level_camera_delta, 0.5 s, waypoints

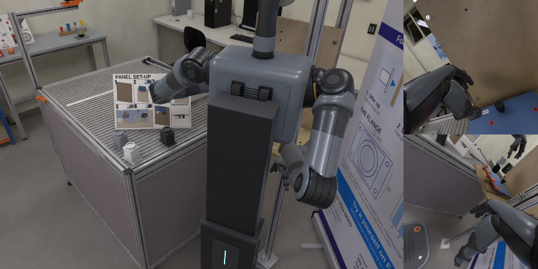R 341 912 973, 1 100 -1, -26 1 96, 96, tips 17 -13 122, 29 106 123, 6 107 125, -18 107 121. L 234 724 1505, 41 88 23, -49 43 -76, 57, tips 17 -10 124, 27 -84 125, 6 -83 125, -13 -40 67. Base. Camera 1854, 0 57 82, 100 0 0

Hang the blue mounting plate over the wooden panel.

R500500500500500500500 L573563510465514517500t500500500i500500500m500500500r500500499 B500500500
